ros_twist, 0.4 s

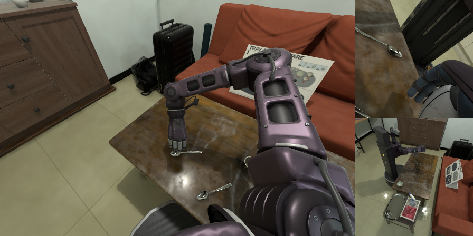R 366 -156 107, 0 0 -100, -95 32 0, 32, tips 13 17 104, 18 61 105, 3 62 105, -10 62 102, -24 64 92. Base. Head -24 49. Camera 124 -33 566, 60 -27 -75, -41 -91 0

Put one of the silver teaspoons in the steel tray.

twist: {linear: {x: -0.001, y: -0.004, z: -0.021}, angular: {x: 0.00, y: 0.00, z: 0.00}}
gripper: {position: 0.032}
thumb: {thumb_x: 0.000, thumb_y: 0.000, thumb_z: 0.000}
index: {index_x: 0.000, index_y: 0.000, index_z: 0.000}
middle: {middle_x: 0.000, middle_y: 0.000, middle_z: 0.000}
ring: {ring_x: 0.000, ring_y: 0.000, ring_z: 0.000}
little: {little_x: 0.000, little_y: 0.000, little_z: 0.000}
cmd_vel: {linear: {x: -0.001, y: -0.001}, angular: {z: -0.001}}
head: {pan: 0.00, tilt: 0.00}
